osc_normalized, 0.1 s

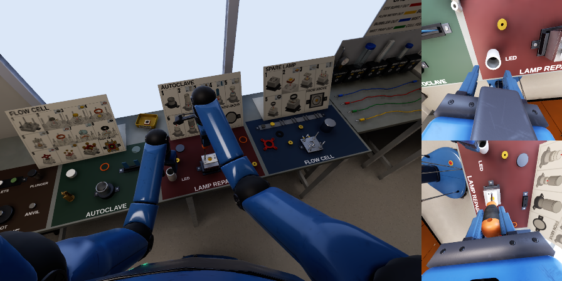R 568 53 245, 0 0 -100, 93 36 0, 31. L 496 214 112, 0 1 -100, -4 -100 -1, 56. Base. Camera 102 4 910, 57 3 -82, 6 -100 0

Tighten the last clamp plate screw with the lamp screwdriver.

[0.007, 0.002, -0.001, 0.001, 0.000, 0.360, 1.00, 0.000, 0.000, 0.000, 0.000, 0.000, 0.000, -0.18, 0.000, 0.000, 0.000]
